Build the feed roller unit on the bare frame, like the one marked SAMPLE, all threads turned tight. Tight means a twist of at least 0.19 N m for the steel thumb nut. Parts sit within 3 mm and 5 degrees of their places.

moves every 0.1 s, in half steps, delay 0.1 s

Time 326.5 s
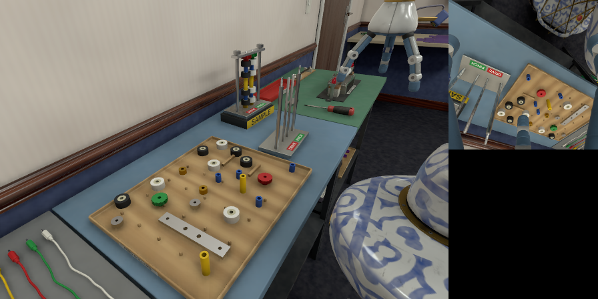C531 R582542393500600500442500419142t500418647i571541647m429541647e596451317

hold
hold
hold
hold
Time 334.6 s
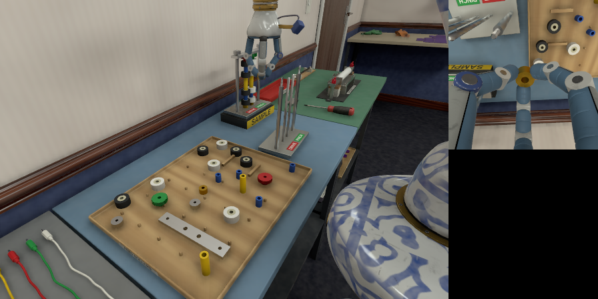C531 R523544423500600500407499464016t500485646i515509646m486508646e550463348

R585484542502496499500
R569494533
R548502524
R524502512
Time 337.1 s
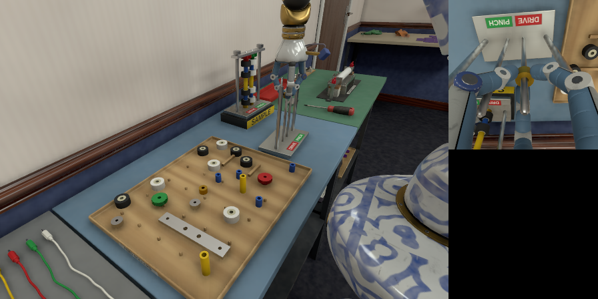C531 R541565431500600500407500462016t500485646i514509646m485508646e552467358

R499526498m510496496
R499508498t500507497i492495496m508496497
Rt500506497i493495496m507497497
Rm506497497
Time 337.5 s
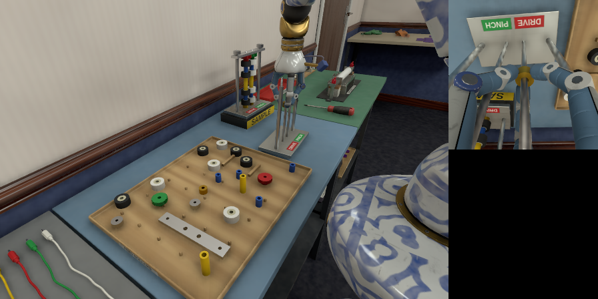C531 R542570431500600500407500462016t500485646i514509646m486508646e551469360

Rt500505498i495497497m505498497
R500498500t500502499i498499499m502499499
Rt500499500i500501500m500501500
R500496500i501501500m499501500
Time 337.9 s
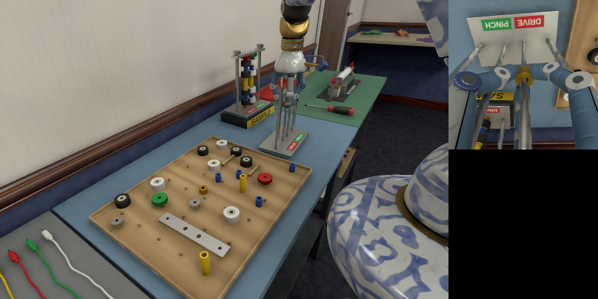C531 R541570431500600500407500462018t500484647i515509646m485508646e551469360

R500492500t500498500i501501500m498501500
R500472500t500498500i502501500m498501500
R500448500t500494500i505503500m495503500
R500420500t500494500i504502500
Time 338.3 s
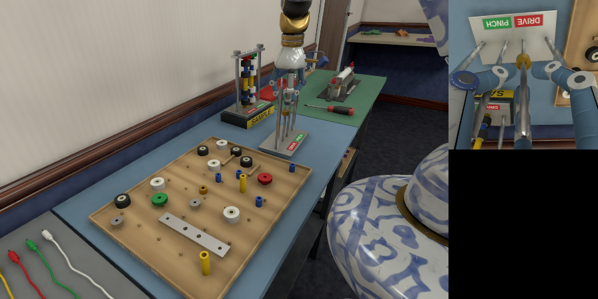C531 R541566431500600500407500462023t500481647i517511646m483509646e551468359

R499404498i503501500
R489400488498502501500t500498500
R475408476498504501500e507482465
R452438456499510498500e496484458
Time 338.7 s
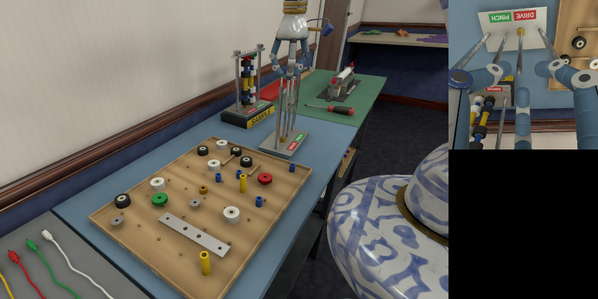C531 R540546430499600500407500463032t500476647i520512646m479512646e556463353

R430472435499518498500
R421500426499520498500
R424518427500520500500i501500500
R425532428500520500500
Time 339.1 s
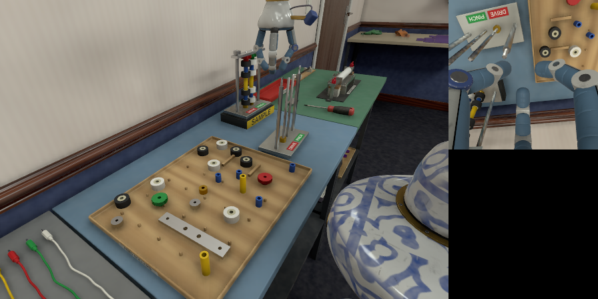C531 R525541416500600500403501475032t500476647i521512646m479512646e555460343

R427542432498520501500
R430550435498520501500
R433556435498520501500
R435560436500520500500
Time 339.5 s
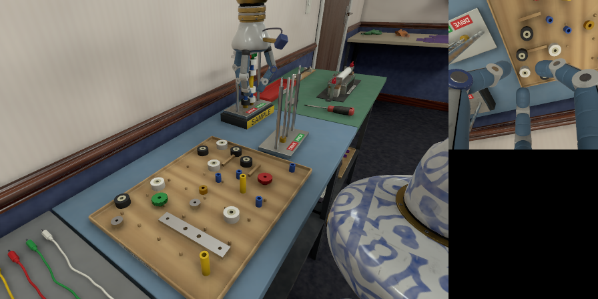C531 R509551402500600500400500490032t500476647i521512646m479512646e551459338

R438564439500520500500e456518480
R439568441498520501500e451522481
R440570442498520501500
R443574445500520500500
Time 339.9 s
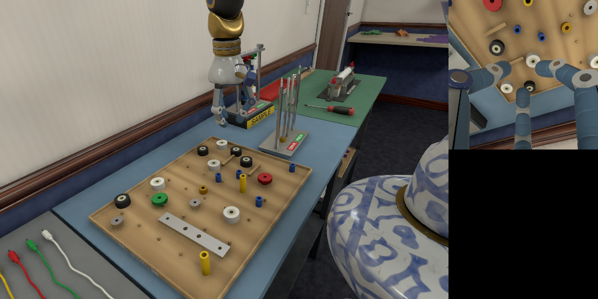C531 R495565389500600500400500506032t500476647i521512646m479512646e541463334

R444576447501520502500
R448578449501520502500
R454576454498518501500
R462564466498510501500
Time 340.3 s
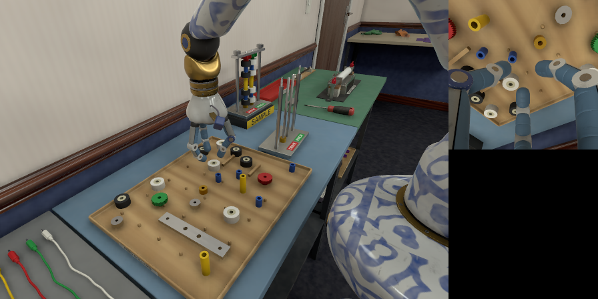C531 R482582378501600500402501521032t500476647i521512646m479512646e530471331

R476548478
R489526488
hold
hold
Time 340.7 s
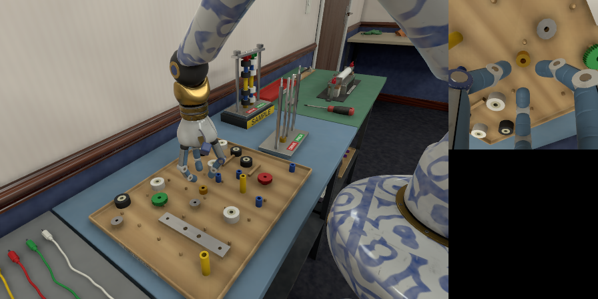C531 R478591373500600500403501523032t500476647i521512646m479512646e523477330

hold
hold
hold
R500524500
R500548500
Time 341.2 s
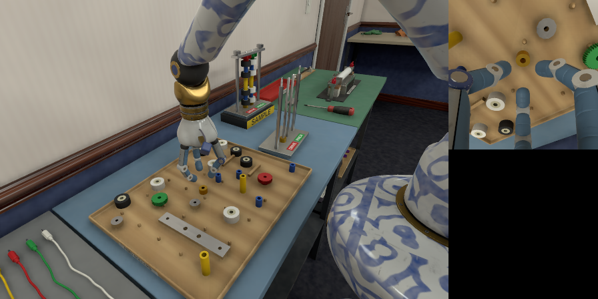C531 R478591374500600500403500523032t500476647i521512646m479512646e523477330

R500556500
R501550502e476528505
R501530502
R500510500
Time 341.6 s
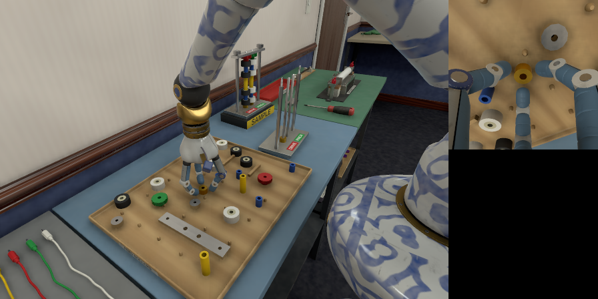C531 R478603374500600500403501523032t500476647i521512646m479512646e519482332

hold
hold
Rt500503500i498499500m502499500
Rt500505500i496498500m504498500
Rt500505500
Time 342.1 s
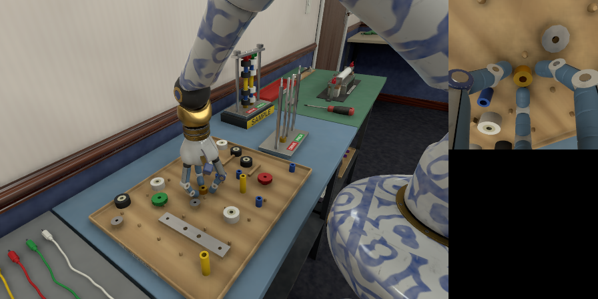C531 R478603374500600500403500523030t500477647i521512646m480511646e518483332

Rt500505500i496498500m504498500
Rt500505500i496498500m504498500
Rt500505500i496498500m504498500
Rt500506500i496498500m504498500
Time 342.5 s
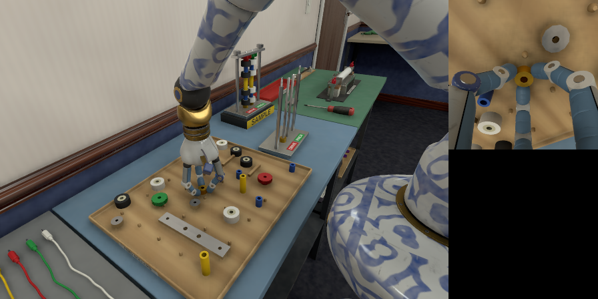C531 R478603374500600500403500523019t500484647i516509646m484509647e518483332

Rt500502499i498499499m502499499
Rt500505497i494496497m506497497
Rt500508495i490494494m510494494
R500496500t500509495i489493494m511493494
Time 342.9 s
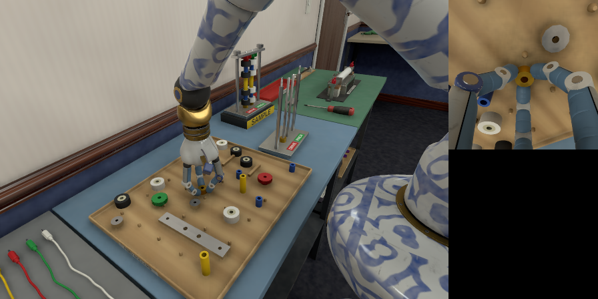C531 R478603374500600500403500523017t500485647i515509647m485509646e518483332

R504478502t500508496
R508456507m510494495
R520436520500494500500
R532422531500486500500
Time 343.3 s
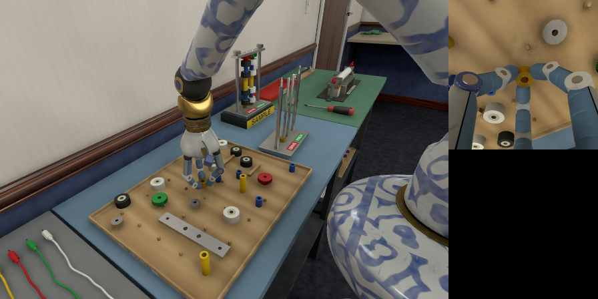C531 R479597375500600500403500523016t500486646i515509646m486508646e520480331

R541418539500482500500
R545418544500480500500
R546420548500478500500
R548422549500478500500
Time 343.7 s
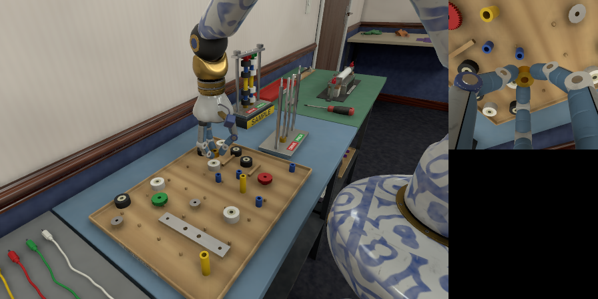C531 R488579383499600500400499509016t500486646i515509646m486508646e531470333

R549426550500478497500
R551428552500478497500
R553432555500480500500
R557434557500480500500
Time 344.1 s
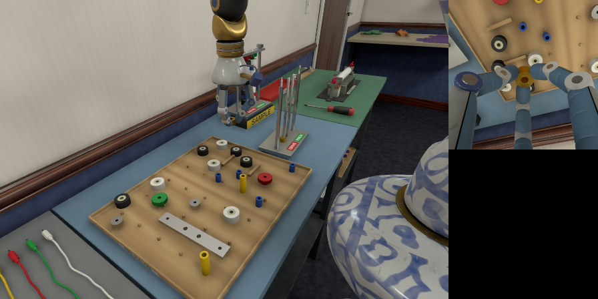C531 R499563394500600500400500492016t500486646i515509646m486508646e542463336

R558438559500478500500e528490511
R559442561499478498500e524492512
R561446562500480497500
R565452564502480499500
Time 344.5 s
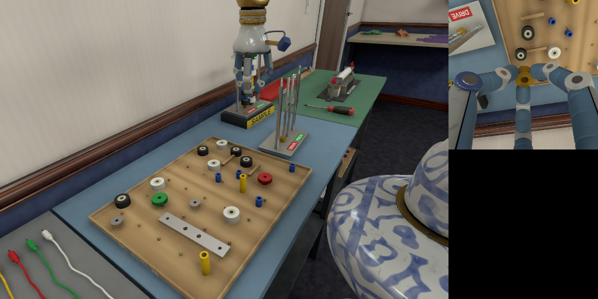C531 R513549407500600500403500477016t500486646i515509646m486508646e550460339

R566458566500478500500
R567464567500478500500
R569474571500480500500
R570484572500480500500
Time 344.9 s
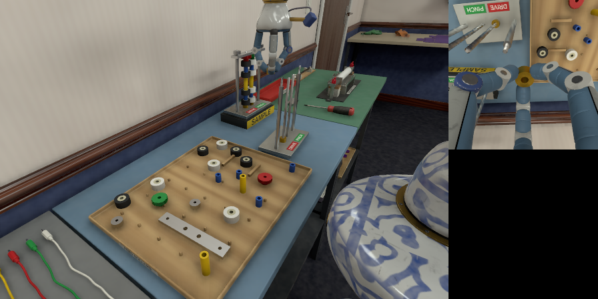C531 R526542419500600500407500463016t500486646i515509646m486508646e554460345

R569496571502482499500
R566506566502484499500
R553512553500490500500
R537516537
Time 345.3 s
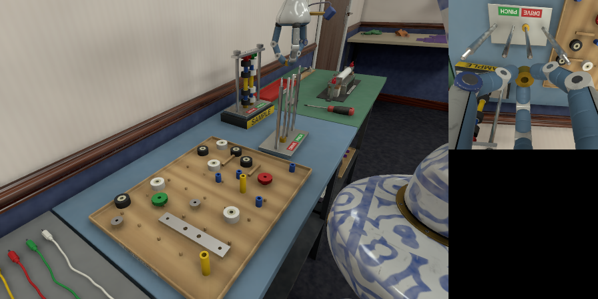C531 R541540434500600499413500450016t500486646i515509646m486508646e557464356

R517510517
R505502504
R500500500503500500500
R500500500
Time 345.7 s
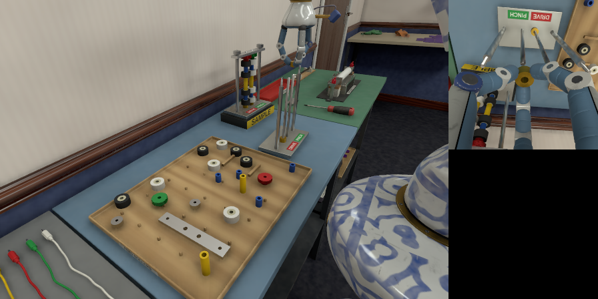C531 R546542439500600499414500449016t500486646i515509646m486508646e557466360

hold
R499502498
R500516500
R503530500
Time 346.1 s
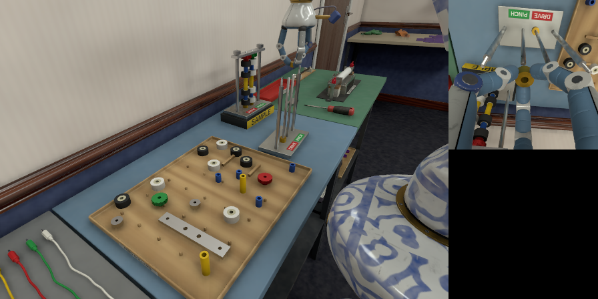C531 R546543439500600500414500449016t500486646i515509646m486508646e558465359

R503532500
R502526499t500507497i489494494m510496495e490508503
R500532500
R497546500
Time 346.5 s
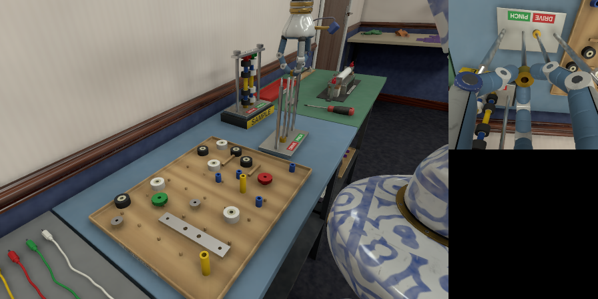C531 R547550439500600500414500449016t500485646i515509646m486508646e556467360

R500568500
R500582500
R500574500
R500554497
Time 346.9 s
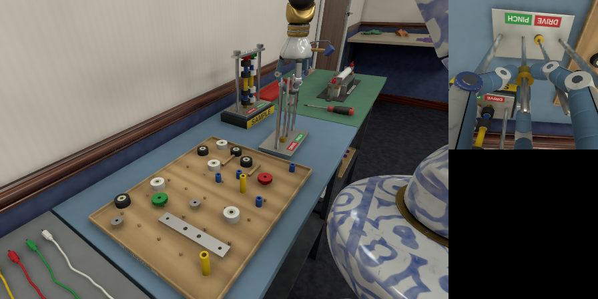C531 R547565439500600500414500449016t500485646i515508646m486508646e554470364

R500526497
R500508500
hold
hold
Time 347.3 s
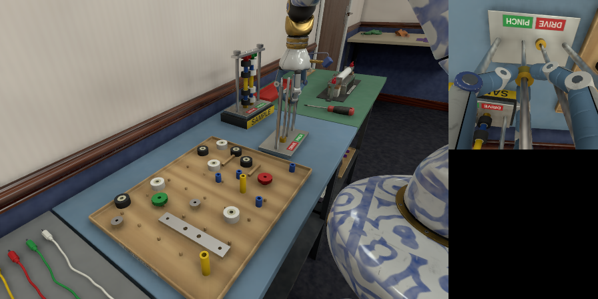C531 R547570439500600500414500449016t500485646i515508646m486508646e553472366

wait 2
Rt500504498i494497497m505497498
R500496500t500499500i499500500m501500500
Ri501500500m499501500
R500492500t500499500i501501500m499501500
R500474500t500498500i502501500m498501500
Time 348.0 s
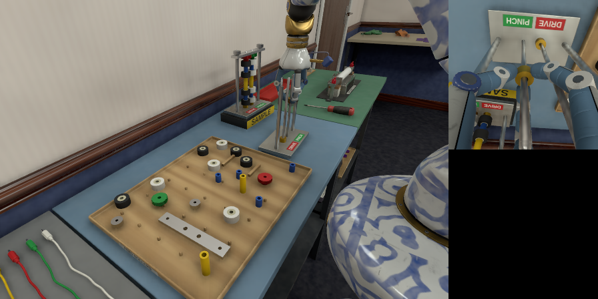C531 R547570439500600500414500449019t500484647i516509646m485509646e553472366

R500452500t500497500i502501500m498501500
R502426499t500491500i507504500m493504500
R499408498t500487500i511506500m489506500
R488408487i508505500m491505500
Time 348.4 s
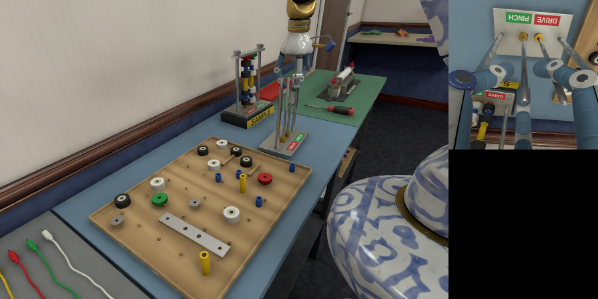C531 R547560439500600501414500449026t500479647i519511646m482511646e555469363

R473420473t500494500e498478464
R451440454499500498500
R435462439
R428482429
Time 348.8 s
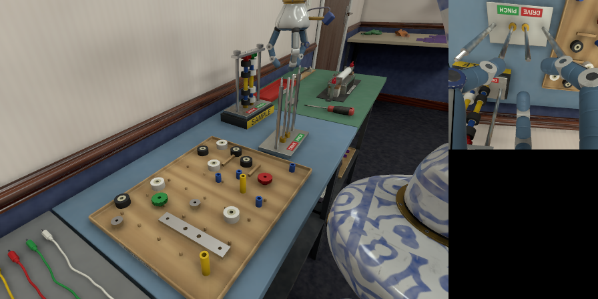C531 R539542432500600501414500449046t500469647i527515646m473516646e556464355

R426498426498502501500
R427516427
R431532434
R439550441499500498500
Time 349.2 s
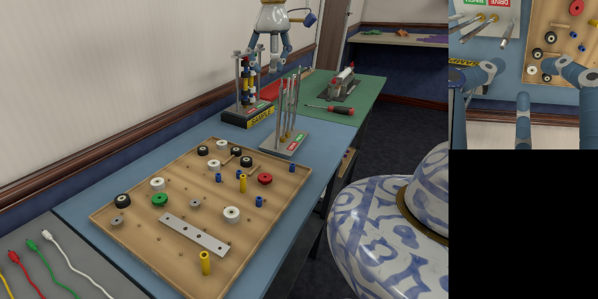C531 R522543416500600500413500450046t500469647i527516646m473516646e555460345

R447568447
R456582458500502500500
R465592466
R478596477e460524510
